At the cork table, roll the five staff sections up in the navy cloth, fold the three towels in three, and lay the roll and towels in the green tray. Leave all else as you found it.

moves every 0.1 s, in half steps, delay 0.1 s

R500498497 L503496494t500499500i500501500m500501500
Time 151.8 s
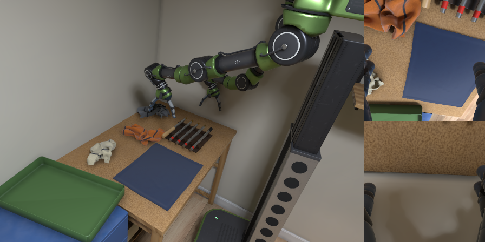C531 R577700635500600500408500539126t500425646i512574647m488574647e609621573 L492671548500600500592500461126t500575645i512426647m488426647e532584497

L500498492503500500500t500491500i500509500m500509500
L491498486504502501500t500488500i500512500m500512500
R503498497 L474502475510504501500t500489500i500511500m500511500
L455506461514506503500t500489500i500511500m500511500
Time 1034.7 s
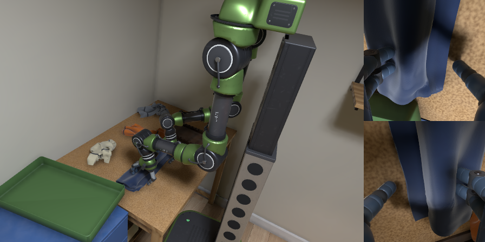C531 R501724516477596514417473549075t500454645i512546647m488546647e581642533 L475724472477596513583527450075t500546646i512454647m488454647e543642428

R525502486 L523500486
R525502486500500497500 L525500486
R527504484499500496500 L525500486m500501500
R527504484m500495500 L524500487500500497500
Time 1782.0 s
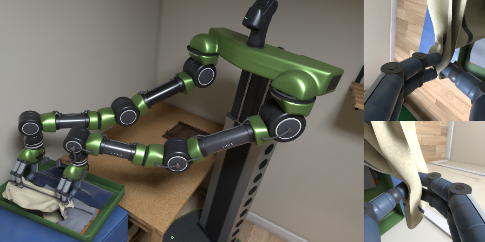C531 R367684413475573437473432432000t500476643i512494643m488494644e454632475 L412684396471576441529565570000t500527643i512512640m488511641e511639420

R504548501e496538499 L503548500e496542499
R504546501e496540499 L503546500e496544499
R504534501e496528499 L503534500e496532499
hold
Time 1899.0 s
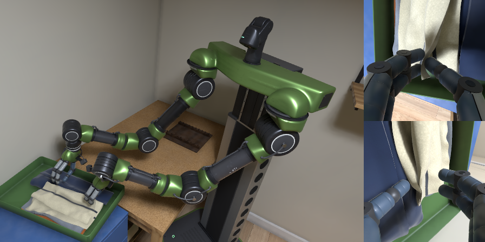C531 R389710446471579446471438427037t500472645i512526646m488526646e477681494 L430707420457589486536531588000t500508647i512492648m488493648e530678418

R504504496
R506510491503500500500
R506516489
R506518483504500499500
R504516479504500499500
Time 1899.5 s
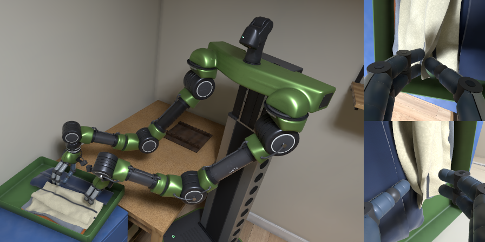C531 R389712445471579446471439426037t500472645i512526646m488526646e477681493 L430707420457589486536531588000t500508647i512492648m488493648e530678418

R503512475506500497500
R501510473506500497500
R498508473506500497500
R497504475506500500500
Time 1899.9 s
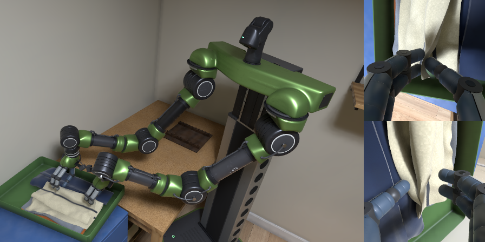C531 R389715441472581449470442424037t500472645i512526646m488526646e476679490 L430707420457589486536531588000t500508647i512492648m488493648e530678418

R497502480
R497500486
hold
R501496496
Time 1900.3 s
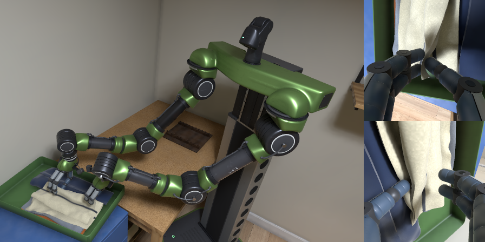C531 R388716438472583451470444423037t500472645i512526646m488526646e475678488 L430707420457589486536531588000t500508647i512492648m488493648e530678418

hold
hold
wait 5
R501498499t500505500i500496500m500495500
hold
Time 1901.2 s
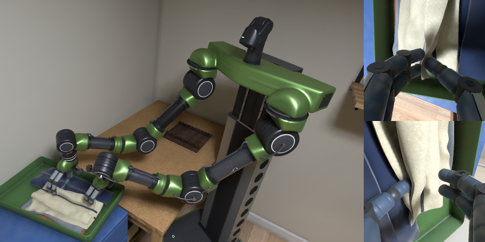C531 R388716437472582451470444423037t500472645i512526646m488526646e475677488 L430707420457589486536531588000t500508647i512492648m488493648e530678418

R501498496t500505500i500496500
R501500496t500505500i500496500m500495500
R503500494t500505500i500496500m500495500
R501500496t500505500i500496500
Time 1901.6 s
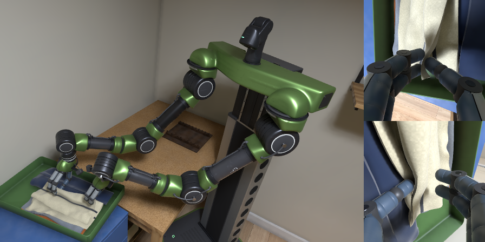C531 R388716437472583451470444423026t500478645i512522646m488521646e475677487 L430707420457589486536531588000t500508647i512492648m488493648e530678418

R501498496t500505500i500496500m500495500
R501498496t500505500i500496500m500495500
Rt500505500i500496500m500495500
Rt500505500i500496500m500495500
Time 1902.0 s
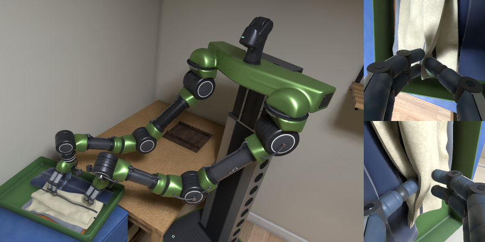C531 R387716436472582451470444423014t500484645i512517646m488515647e474677487 L430707420457589486536531588000t500508647i512492648m488493648e530678418

Rt500505500i500496500m500495500
Rt500505500i500496500m500495500
Rt500505500i500495500m500495500
Rt500505500i500495500m500495500
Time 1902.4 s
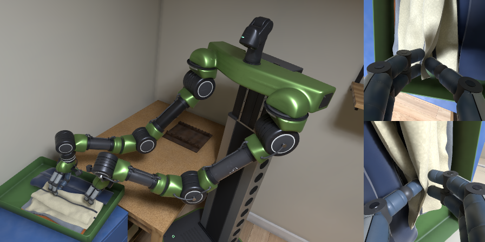C531 R387716436472582451470444423003t500490645i512513646m488509647e474677487 L430707420457589486536531588000t500508647i512492648m488493648e530678418

Rt500505500i500495500m500495500
Rt500506500i500495500m500494500
Ri500495500m500492499
Rt500502498i500494499m500495498
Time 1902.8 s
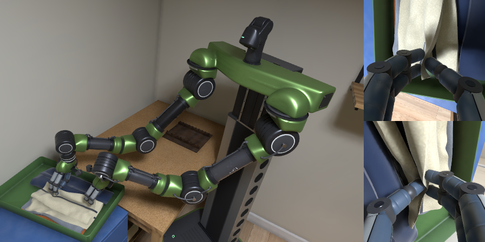C531 R387716436472582451470444423000t500493647i512508647m488507649e474677487 L430707420457589486536531588000t500508647i512492648m488493648e530678418

Rt500502498i500492499m500496498
Rt500510496i500495497m500491496
Rt500519491i500489494m500485493
Rt500527486i500484491m500479490
Rt500528484i500481490m500477488
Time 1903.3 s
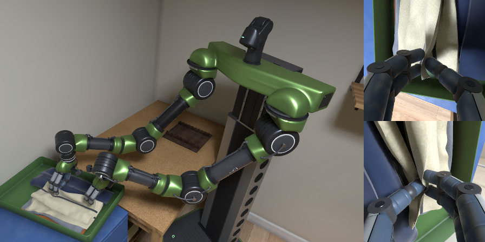C531 R387716436472583451470444423000t500494647i512506647m488506648e474677487 L430707420457589486536531588000t500508647i512492648m488493648e530678418

Rt500527484
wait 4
R503494497
R501486496 L503496497497500500500
R500476492 L501496493494498500500
R500466489 L500494492492498500500
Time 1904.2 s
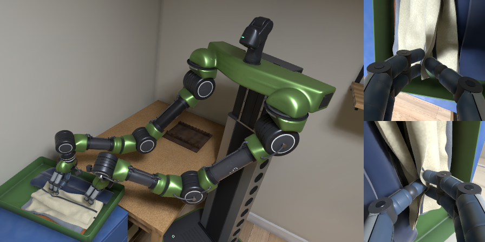C531 R387716436472583451470444423000t500495646i512506647m488506648e474677487 L430707420458589486536531588000t500508647i512492648m488493648e530678418

R500458486 L499496490492498500500
R500458486 L499496490492498500500
R500464489 L500496492
R500474492 L501496493494500500500
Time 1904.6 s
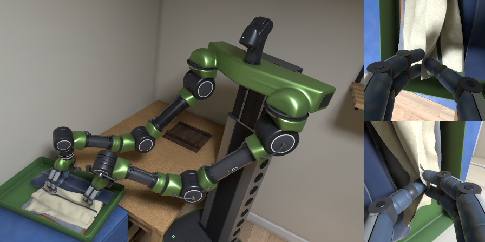C531 R387710433472583451470444423000t500495646i512506647m488506648e473674485 L429707418458589481535535587000t500508647i512492648m488493648e529677419

hold
L501498499
hold
hold
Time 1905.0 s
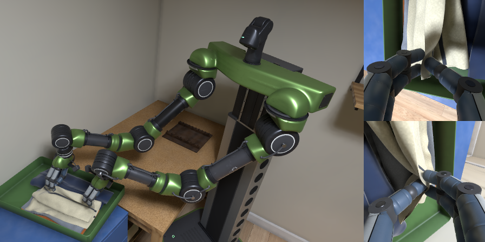C531 R387707432472583451470444423000t500495646i512506647m488506648e472673484 L429706417458588479535537586000t500508647i512492648m488493648e529677419

hold
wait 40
R504500501
R506504506 L504496501
R509512514499500499500 L506496506500500503500
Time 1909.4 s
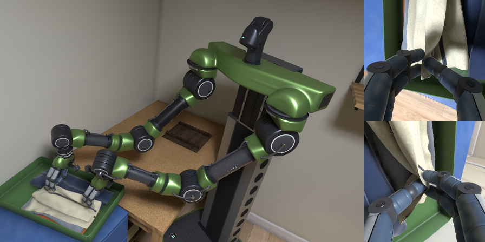C531 R387707433472583451470444423000t500495646i512506647m488506648e472673484 L429706417458588479535537586000t500508647i512492648m488493648e529677419

R509520523496500499500 L506494511501500504500
R511524528 L506494514501502504500
R511526528496498501500 L504492513501502504500
R511520523496498501500 L504494510
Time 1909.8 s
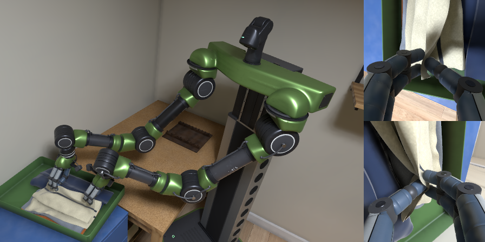C531 R388711437473582449470442424000t500495646i512506647m488506648e474677488 L429706419456587480535537586000t500508647i512492648m488493648e530678420

R509514514
R504506507 L504496501501500501500
hold
hold
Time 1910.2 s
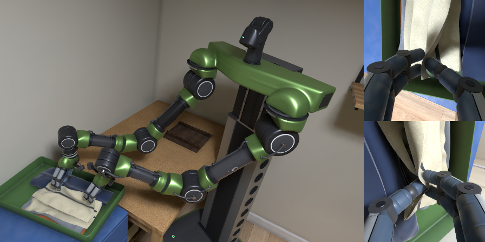C531 R389713439473581448470441425000t500495646i512506647m488506648e475679489 L429705420455587480535537586000t500508647i512492648m488493648e530678420

L503498500
hold
hold
hold
hold
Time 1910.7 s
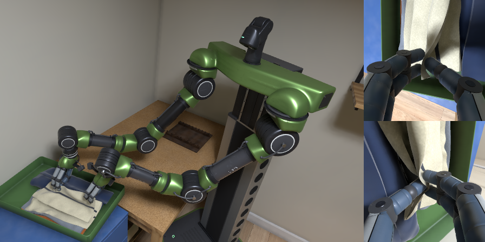C531 R389714439473581448470441425000t500495646i512506647m488506648e475679489 L429705420455587481535537586000t500508647i512492648m488493648e530678420

Rt500525484
Rt500515491i500491494m500488493
Rt500493498i500508499m500507498
Rt500483499i500520500m500520499
Rt500475500i500522500m500522499
Rt500481501i500516501m500517500
Rt500491500i500507500m500508500
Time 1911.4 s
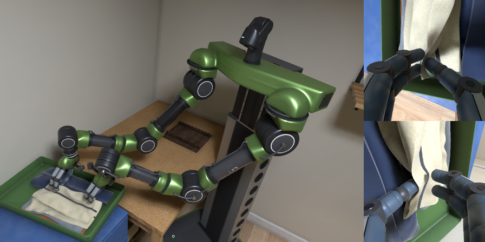C531 R389713439473581448470441425024t500480645i512521646m488521647e475679489 L429705420455587481535537586000t500508647i512492648m488493648e530678420

Rm500502500
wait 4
R504498501
R509494506497500500500 L503496500
R513490510494498497500 L503492500500502503500
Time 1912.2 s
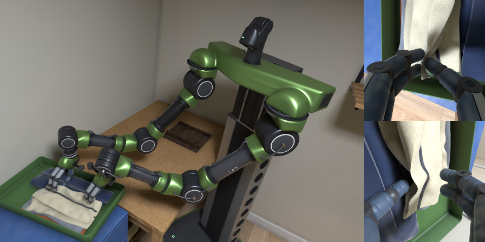C531 R389713439473581448470441425040t500471645i512528647m488528646e475679489 L429705420455587481535537586000t500508647i512492648m488493648e530678420

R516488513492496497500 L503490500
R516490513492496497500 L503490500
R516492513492494497500 L501492499501500501500
R516492510494494497500
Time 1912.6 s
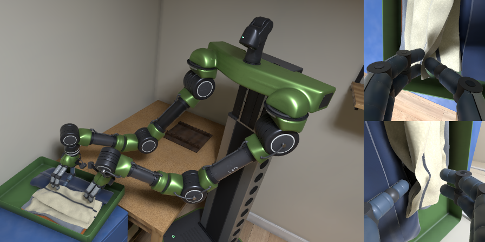C531 R391712441475579444471438427040t500471645i512528647m488528646e477681492 L429704420454587481535537586000t500508647i512492648m488493648e530678420

R517492508494494497500 L501494499
R518492507494494497500 L503494500
R518492507492496497500 L503494500
R520492508490496499500 L503494500500500503500
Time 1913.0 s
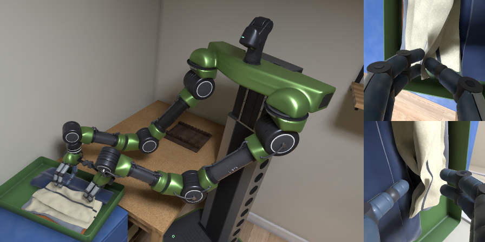C531 R393711442478577440472436428040t500471645i512528647m488528646e478682493 L429703420454587482535537586000t500508647i512492648m488493648e530678420

R520494508492496500500 L501494501
R521494507490494501500
R521494504490494501500 L503496500
R523494503490494501500
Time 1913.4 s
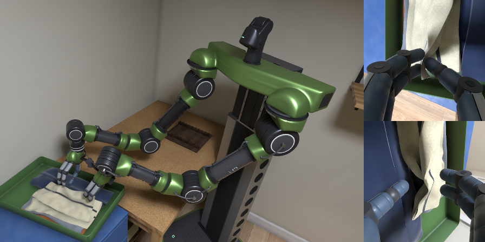C531 R396710443480574436474433431040t500471645i512528647m488528646e480684496 L429703420453586482534537586000t500508647i512492648m488493648e530678420

R524494501492496500500 L501496499
R524496501492496500500 L501496499
R524496501492496500500 L503494500501502501500
R524498501492494500500
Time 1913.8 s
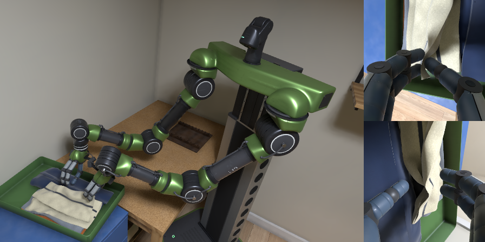C531 R400709444482570431476428434040t500471645i512528647m488528646e484687498 L429702420453586482534537586000t500508647i512492648m488493648e530678420

R524496498492494500500
R525498497492494500500
hold
hold
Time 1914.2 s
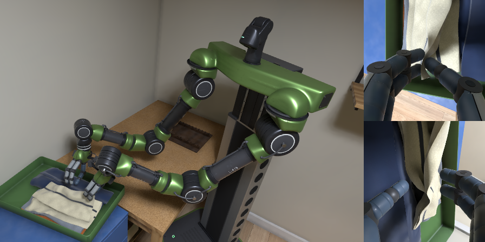C531 R403709444484567427478426437040t500471645i512528647m488528646e486689499 L429702420452586482535537586000t500508647i512492648m488493648e530678420

hold
hold
R506498497
R510500493499500499500
R515504484497498497500
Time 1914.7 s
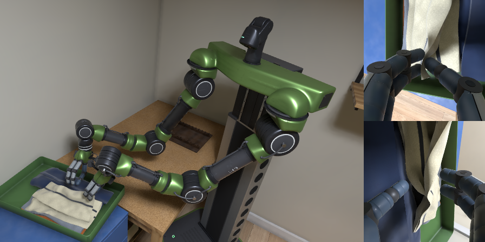C531 R405709443485566426478425438040t500471645i512528647m488528646e486689500 L429702420452586482535537586000t500508647i512492648m488493648e530678420

R518508479496496493500
R520510472494494492500
R517510469494494492500
R510508467497496494500
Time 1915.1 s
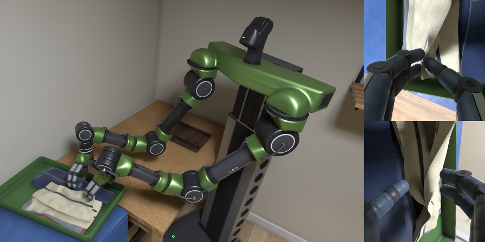C531 R407711439489564424477424439040t500471645i512528647m488528646e487689499 L429702420452586482535537586000t500508647i512492648m488493648e530678420

R503506466501498496500
R497502463
R494502460504500499500
R491502460504500499500
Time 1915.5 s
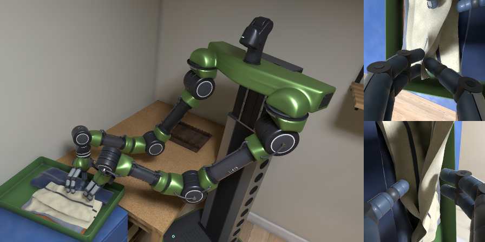C531 R407712433492565424476425439040t500471645i512528647m488528646e485688496 L429702420452586482535537586000t500508647i512492648m488493648e530678420

R490500465504500499500
R491498472504500499500
R494498480
hold
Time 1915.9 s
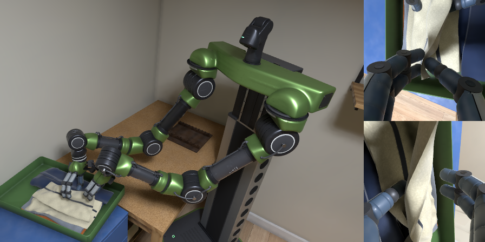C531 R405713428492567426475427437040t500471645i512528647m488528646e482685493 L429702420452586482535537586000t500508647i512492648m488493648e530678420

hold
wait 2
R500498500
R496498501501502501500
R489498503503502503500
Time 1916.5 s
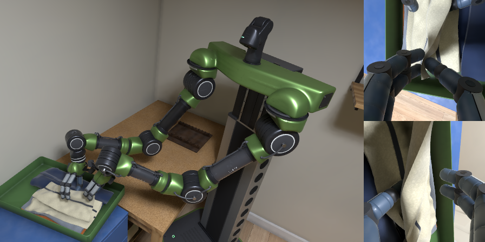C531 R405713427492567426475427437040t500471645i512528647m488528646e481684492 L429702420452586482535537586000t500508647i512492648m488493648e530678420

R483496506504504501500
R476496507506504503500
R472498509506504503500
R469500509507506504500
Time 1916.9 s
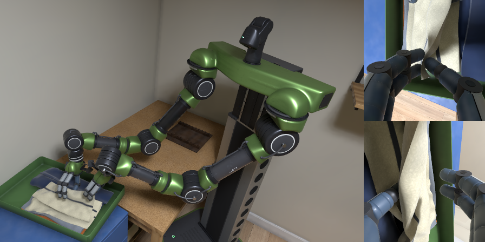C531 R401713428490569428474428435040t500471645i512528647m488528646e480683491 L429702420452586482535537586000t500508647i512492648m488493648e530678420

R469498509507506504500
R469496509507506504500
R469498509507506504500
R469496509507506504500
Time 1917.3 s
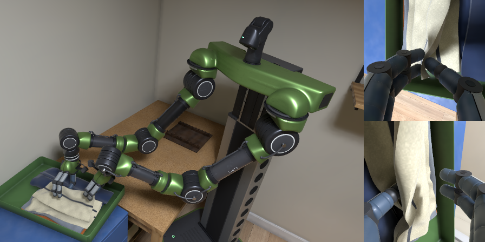C531 R395713430486571431474431433040t500471645i512528647m488528646e476679490 L429702420452586482535537586000t500508647i512492648m488493648e530678420

R470498510507506504500
R472498509
R475498509506504503500
R480498506
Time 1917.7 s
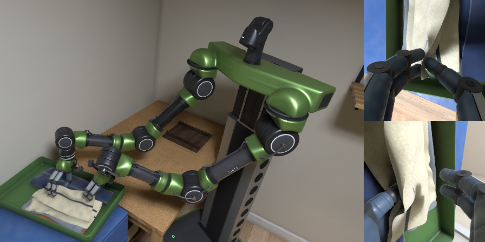C531 R390713431483573434473432432040t500471645i512528647m488528646e473677490 L429702420452586482535537586000t500508647i512492648m488493648e530678420

R487496504503504503500
R496496501501502501500
hold
hold
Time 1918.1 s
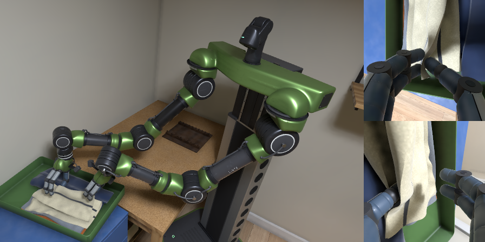C531 R387713432481574436472433431040t500471645i512528647m488528646e471675489 L429702420452586482535537586000t500508647i512492648m488493648e530678420

hold
R500498500
R497498500
R492498503501502501500
R486498506
R479496507500502503500
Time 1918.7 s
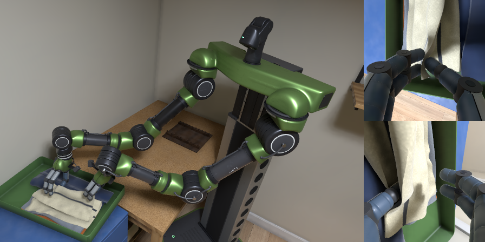C531 R386713432481574436472433431040t500471645i512528647m488528646e471674489 L429702420452586482535537586000t500508647i512492648m488493648e530678420

R476496507500502503500
R473496507501502504500
R473498507501502504500
R473496507501504504500
